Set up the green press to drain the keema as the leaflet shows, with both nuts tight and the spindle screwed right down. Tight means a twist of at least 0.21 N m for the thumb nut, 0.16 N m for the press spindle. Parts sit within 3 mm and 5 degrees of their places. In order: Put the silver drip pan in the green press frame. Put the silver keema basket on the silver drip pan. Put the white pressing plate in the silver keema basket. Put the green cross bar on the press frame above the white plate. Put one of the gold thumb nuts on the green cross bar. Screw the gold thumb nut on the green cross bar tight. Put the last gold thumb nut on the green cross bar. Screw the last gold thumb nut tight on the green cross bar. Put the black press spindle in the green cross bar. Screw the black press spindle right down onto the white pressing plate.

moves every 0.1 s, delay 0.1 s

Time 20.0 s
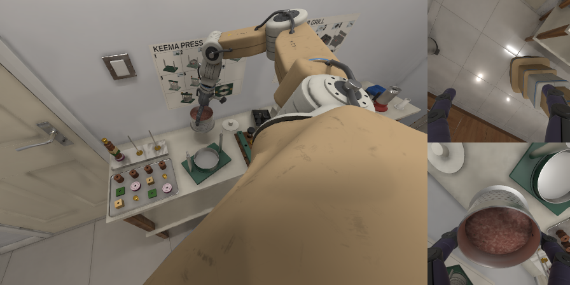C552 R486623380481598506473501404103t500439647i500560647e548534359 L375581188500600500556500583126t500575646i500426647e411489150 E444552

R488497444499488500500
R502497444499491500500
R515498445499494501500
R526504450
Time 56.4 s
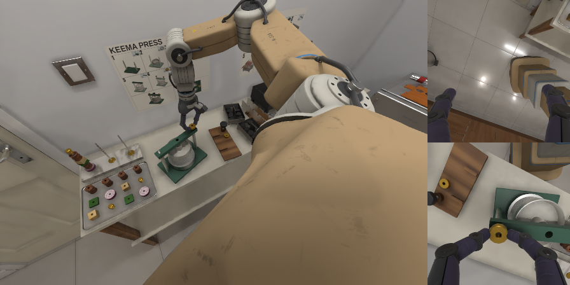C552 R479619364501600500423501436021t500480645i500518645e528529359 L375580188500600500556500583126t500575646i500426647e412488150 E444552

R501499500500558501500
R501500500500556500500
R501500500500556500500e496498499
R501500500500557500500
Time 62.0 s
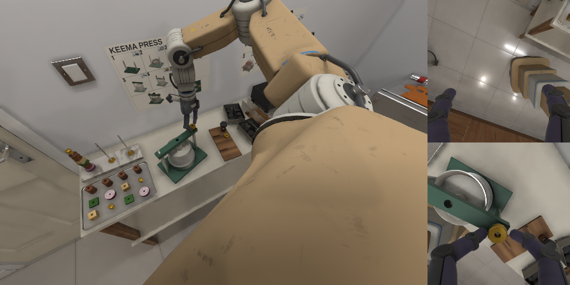C552 R479619364501600500528500596028t500476645i500521646e527523357 L375580188500600500556500583126t500575646i500426647e412488150 E444552

Rt500503501i500497501
Rt500503499i500495499
R501499499t500511495i500481492
Rt500518492i500471486
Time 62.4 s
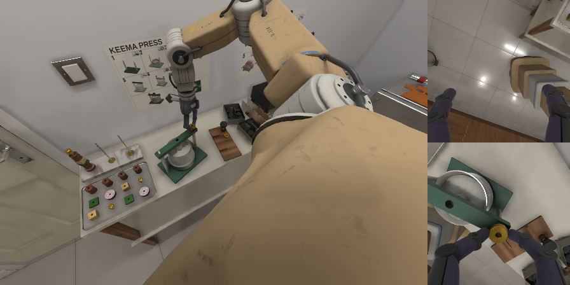C552 R479619364501600500528500596023t500479645i500519646e527523357 L375580188500600500556500583126t500575646i500426647e412488150 E444552

R501499499500504501500t500519492i500471486
R501498499500524501500t500520492i500470486
R501498499500545500500
R501498499500556500500
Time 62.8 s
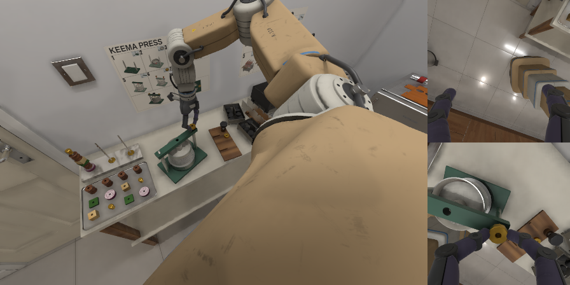C552 R479619364500600500557500582021t500480645i500518646e527525358 L375580188500600500556500583126t500575646i500426647e412488150 E444552

R501498499501559500500
R501499499501560500500e497504500
R500498499500560500500
R500498499500559500500
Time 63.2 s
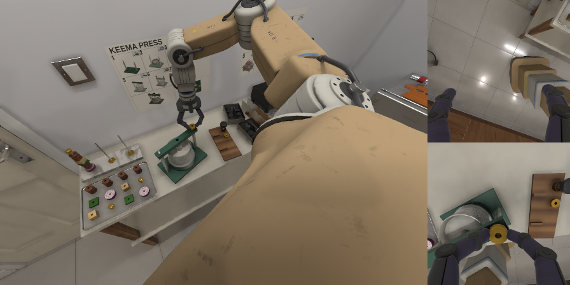C552 R479619364500600500600500510021t500480645i500518646e528527358 L375580188500600500556500583126t500575646i500426647e412488150 E444552

R501499499500559500500
R501499500501560500500e498502500
R501498500501559500500
R501498500500560500500e496500499
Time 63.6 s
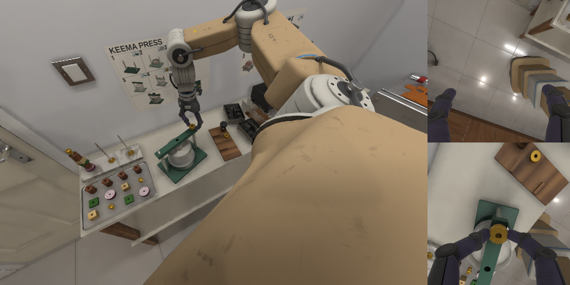C552 R479619363500600500573500431021t500480645i500518646e528529359 L375580188500600500556500583126t500575646i500426647e412488150 E444552

R501499500500559500500e496497499
R501499500500559500500
R501498500501559500500
R501499500501560500500e497498499
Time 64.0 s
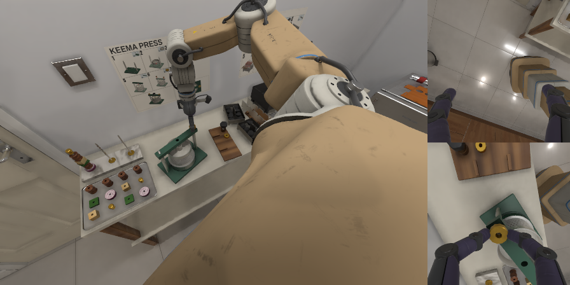C552 R479619363500600500495500400021t500480645i500518646e528530359 L375580188500600500556500583126t500575646i500426647e412488150 E444552

R501499500500559500500
R501498500500560500500
R501499500500560500500e496499499
R501499500501559500500
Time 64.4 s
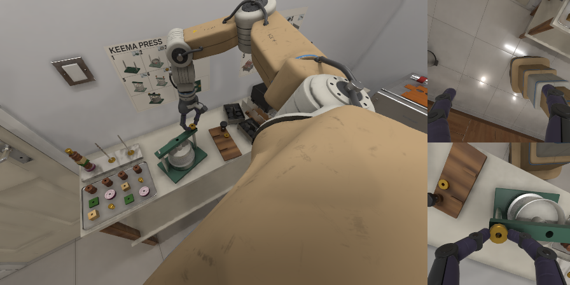C552 R479619363500600500421500439021t500480645i500518646e528529359 L375580188500600500556500583126t500575646i500426647e412488150 E444552

R501498500501558500500
R502499500500559500500e499499500
R502499500500560500500
R501498499500560500500e496499499
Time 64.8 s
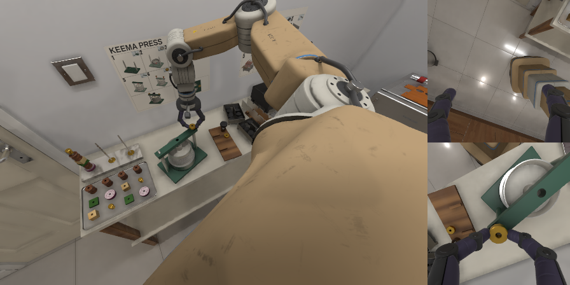C552 R479619364500600500402500521021t500480645i500518646e528529359 L375580188500600500556500583126t500575646i500426647e412488150 E444552

R502499499500558500500e497497499
R502499499501558500500
R501498499501556500500t500514495i500477490
R501499499500535500500t500505498i500492497
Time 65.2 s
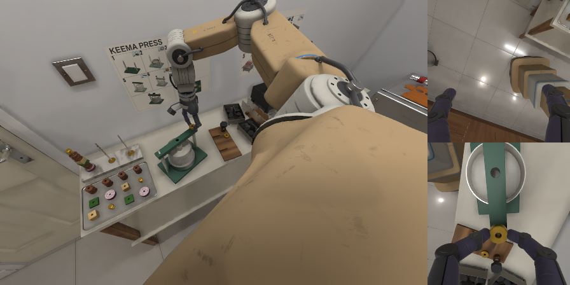C552 R479619364500600500450500586021t500480645i500518646e528530359 L375580188500600500556500583126t500575646i500426647e412488150 E444552

R501499499500513500500t500499500i500501500
Rt500497500i500503500
Rt500496500i500504500
hold
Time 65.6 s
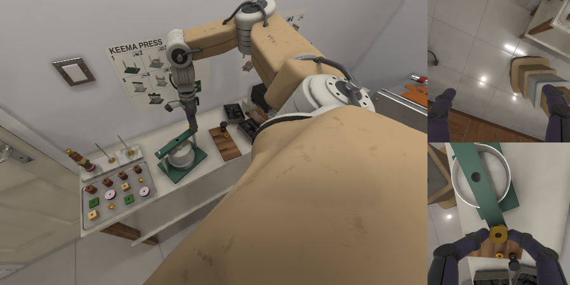C552 R479619364501600500460500592028t500477645i500521646e528530359 L375580188500600500556500583126t500575646i500426647e412488150 E444552

Rt500499500i500503500
hold
R501498499500496500500t500499500i500502500
R501498499500477500500
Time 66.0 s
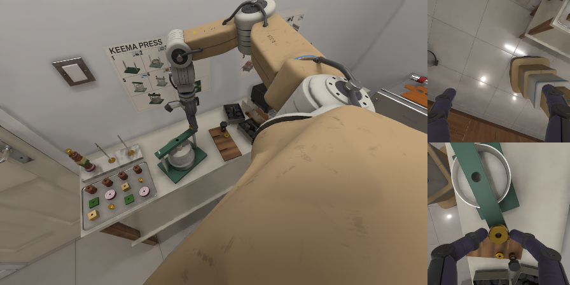C552 R479619363501600500458500591032t500475645i500524646e528530359 L375580188500600500556500583126t500575646i500426647e412488150 E444552

R501498499499455500500e498493499
R501499499499444500500
R501499500500443500500t500500501
R501499499500443500500e495493498
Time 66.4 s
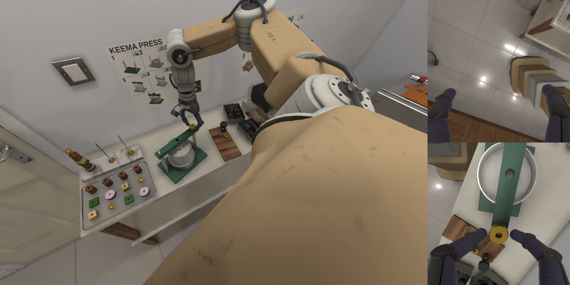C552 R479619364501600500408501540034t500474646i500525646e528528358 L375580188500600500556500583126t500575646i500426647e412488150 E444552

R501498499500442501500
R501498499500441500500
R501499499500442500500
R501499499499443500500
